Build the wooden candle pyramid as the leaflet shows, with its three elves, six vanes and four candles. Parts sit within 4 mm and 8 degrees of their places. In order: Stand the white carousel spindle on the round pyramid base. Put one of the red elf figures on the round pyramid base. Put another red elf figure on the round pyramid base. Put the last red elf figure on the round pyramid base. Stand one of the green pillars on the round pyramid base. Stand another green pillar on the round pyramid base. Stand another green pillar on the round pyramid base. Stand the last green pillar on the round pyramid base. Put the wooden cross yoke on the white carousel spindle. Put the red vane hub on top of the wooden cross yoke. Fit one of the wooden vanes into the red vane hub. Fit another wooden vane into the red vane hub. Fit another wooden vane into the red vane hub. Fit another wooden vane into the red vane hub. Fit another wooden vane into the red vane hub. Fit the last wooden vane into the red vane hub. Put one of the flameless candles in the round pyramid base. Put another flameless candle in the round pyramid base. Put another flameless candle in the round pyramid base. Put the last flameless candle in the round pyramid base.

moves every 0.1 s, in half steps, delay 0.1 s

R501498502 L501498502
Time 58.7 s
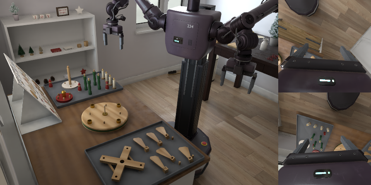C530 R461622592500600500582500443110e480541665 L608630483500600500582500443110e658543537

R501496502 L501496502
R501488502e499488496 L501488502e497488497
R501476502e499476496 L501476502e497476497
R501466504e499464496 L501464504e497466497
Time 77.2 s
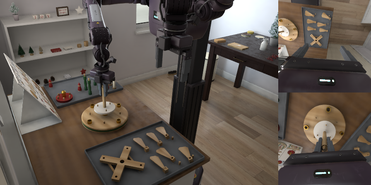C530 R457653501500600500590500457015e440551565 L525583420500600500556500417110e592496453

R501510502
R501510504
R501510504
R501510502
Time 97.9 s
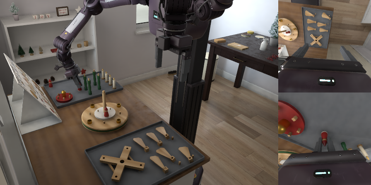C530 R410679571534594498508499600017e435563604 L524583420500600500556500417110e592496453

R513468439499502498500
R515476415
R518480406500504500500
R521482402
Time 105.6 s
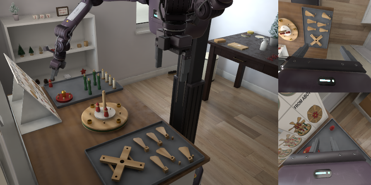C530 R369664572460591504509500600036e435553615 L525583420500600500556500417110e592495452

R458510542501498513500e503516503
R476514522499498509500
R493518509
R501510502
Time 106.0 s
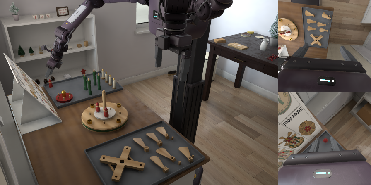C530 R359668581451587503508500600036e436558617 L524583420500600500556500417110e592496453

hold
hold
R503498501
R503502501
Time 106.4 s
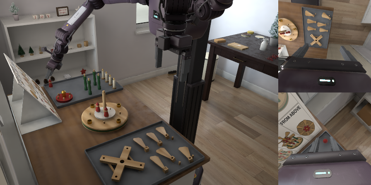C530 R359669581451587503508500600036e436558617 L525583420500600500556500417110e592496453

R504518500501502502500
R504534499
R502540499501500502500
R503540501
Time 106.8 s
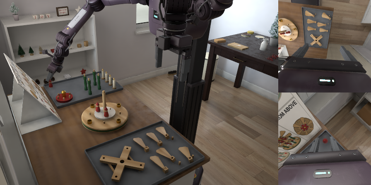C530 R359674580450587504508500600036e436561614 L525583420500600500556500417110e592496453

R503530501
R503520501
R503508501
hold
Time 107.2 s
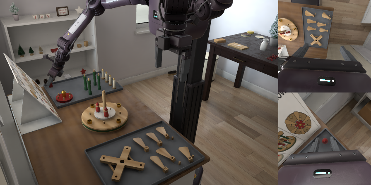C530 R359681580450586504508500600036e437566611 L524583420500600500556500417110e592496453

hold
R501496502500500500464
hold
R503498501
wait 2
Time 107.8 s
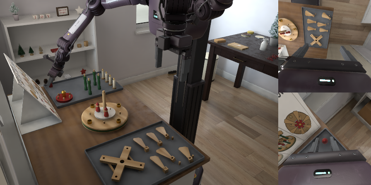C530 R359681581450586504508500600022e437566611 L524583420500600500556500417110e592496453

hold
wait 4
R504498499
hold
hold
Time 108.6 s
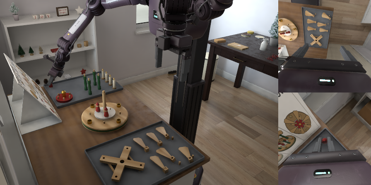C530 R359681580450586504508500600017e437566611 L524583420500600500556500417110e592496453

hold
R502476499
R509456496500498500500
R535458478500490500500
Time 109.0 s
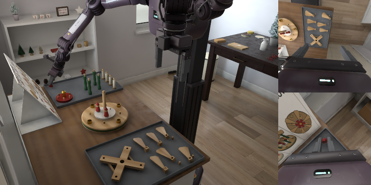C530 R359678580450586504508500600017e436563614 L524583420500600500556500417110e592496453

R564472459500480500500
R582482445500474500500
R588486439500472500500
R589486436500470500500
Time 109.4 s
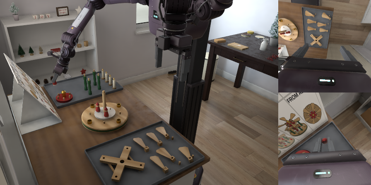C530 R371672572450586498495500600017e437559620 L525583420500600500556500417110e592496453

R590486438500470500500
R590488438500470500500
R590488438499470498500
R592488439499470498500
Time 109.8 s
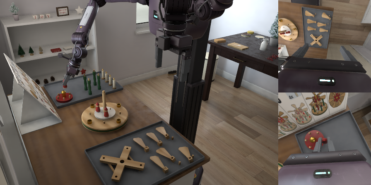C530 R394669556452586485469499595017e438556623 L525583420500600500556500417110e592496453

R592488439500470500500
R592488437500470500500
R592488437499470498500e498516488
R592488439499470498500e497518482
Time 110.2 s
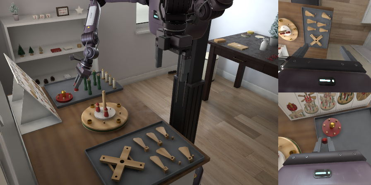C530 R412667544456586476450499587017e437556621 L525583420500600500556500417110e592496453

R592488439498470501500e492510467
R592486437498470501500
R592486439500470500500
R593488441500470500500
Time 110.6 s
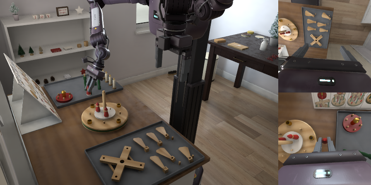C530 R435664529464586465430500571017e436560613 L525583420500600500556500417110e592496453

R592488439500470500500
R589488443499470498500
R585490447499472498500e497510437
R571496456500478500500e499510441
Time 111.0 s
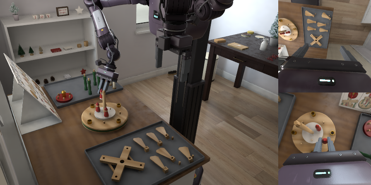C530 R453662517472587458417500555017e435562604 L525583420500600500556500417110e592496453

R554504467500482500500e503512452
R526514477
R499522485
R488520490
